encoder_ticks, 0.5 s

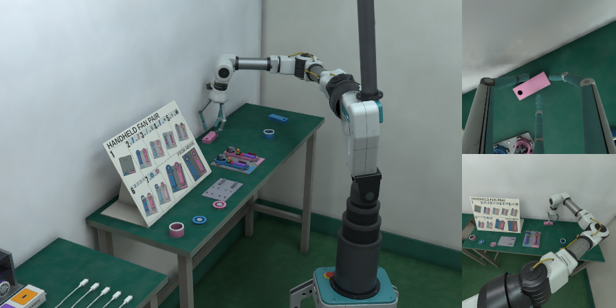R joints 72 82 -61 83 -101 82 -4, 551 -581 44, 17 -11 -98, -98 -9 -16, 49, tips 0 -31 199, 27 16 199, -27 16 200. Torso joints 243. Base. Camera 551 1823 1097, -3 -90 -44, -100 3 0
2865,2979,1354,2995,900,2986,2002,49,0,-31,199,27,16,199,-27,16,200,243,0,0,2048

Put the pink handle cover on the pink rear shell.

2842,2978,1343,2993,900,2953,2005,50,0,-31,199,27,16,199,-27,15,199,243,0,0,2048
